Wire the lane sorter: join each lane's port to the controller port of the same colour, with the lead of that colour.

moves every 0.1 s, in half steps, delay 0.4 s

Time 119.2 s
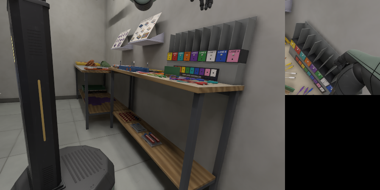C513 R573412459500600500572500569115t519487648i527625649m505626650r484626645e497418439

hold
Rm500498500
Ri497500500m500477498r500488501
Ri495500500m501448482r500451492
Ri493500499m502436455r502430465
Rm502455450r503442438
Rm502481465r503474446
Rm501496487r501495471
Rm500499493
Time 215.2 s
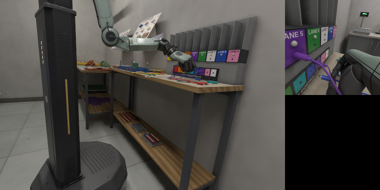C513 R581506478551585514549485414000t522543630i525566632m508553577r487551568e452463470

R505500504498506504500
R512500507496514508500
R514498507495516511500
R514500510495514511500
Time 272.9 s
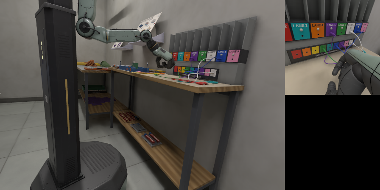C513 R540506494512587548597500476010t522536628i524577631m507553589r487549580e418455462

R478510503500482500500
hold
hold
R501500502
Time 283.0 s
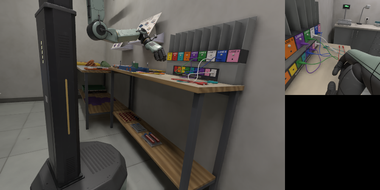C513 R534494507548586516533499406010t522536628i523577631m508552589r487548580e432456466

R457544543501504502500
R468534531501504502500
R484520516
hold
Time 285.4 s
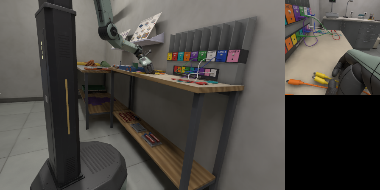C513 R526519530549587508514501401002t523541628i524572631m508553589r487548580e444453485

Ri500495500
Ri501495499
Ri501495499
Rt499501501i500498499
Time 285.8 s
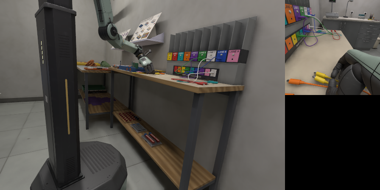C513 R526519530549587508514501401000t523542627i525566631m508553589r487548580e444453485

Rt500506500i501496498m500500497r500500497
Rt500509498i501494496m500499496r500500496
Rt500509497i501493496
Rt500509497m500500496r500500497
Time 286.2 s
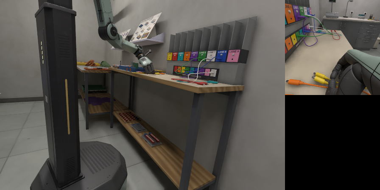C513 R526519530549587508514501401000t523542627i526560630m508553589r487548580e444453485

Rm500500496r500500497
Rm500500496r500500497
Rm500500496r500501497
Rm500500496r500501497
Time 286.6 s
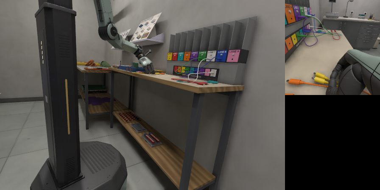C513 R526519530549587508514501401000t523544627i526560630m508552585r487548575e444453485

Rm500500496r500501497
Rm500501497r500501497
hold
R501504494m500501499r500501498
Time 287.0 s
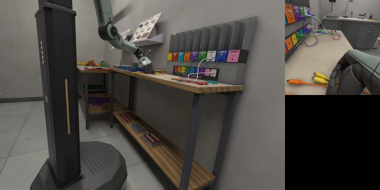C513 R526519530549587508514501401000t523544627i526560630m509553579r487549571e444453485

R503496493r500502499
R504488488497498499500i502492495
R508486476497494499500t501509497
R511492463500490500500
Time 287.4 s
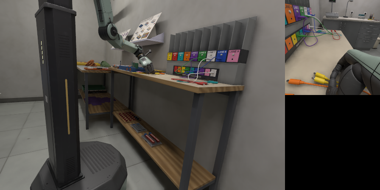C513 R526519530549587508514501401000t523544627i526560630m509554576r487550568e444453485

R516500456500488500500t501509496
R520502455500486500500i502491494
R520504462502488499500
R517506472501492497500
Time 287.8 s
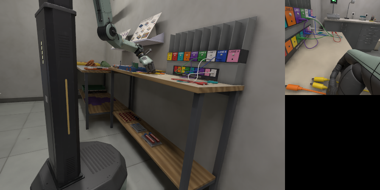C513 R528517525549587509518500402000t523545628i525560631m509554576r487552568e442454480

R509504484499496498500
hold
hold
hold
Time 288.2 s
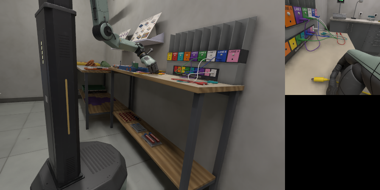C513 R532518517548587514527500404000t523545628i525560631m509554576r487552568e438455473

Rt500505497i501497496m500500502r500499502
R500502500t500497500i499508499m499499508r500497507
Rt499492501i498516500m499499507r500499508
Rt500490502i498515501m500499510r500499507
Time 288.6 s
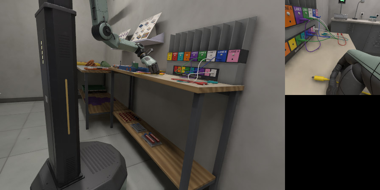C513 R532518516548587514528500404000t523545628i525560631m509554576r487552568e438455473

Rt500493501r500499506
hold
hold
hold
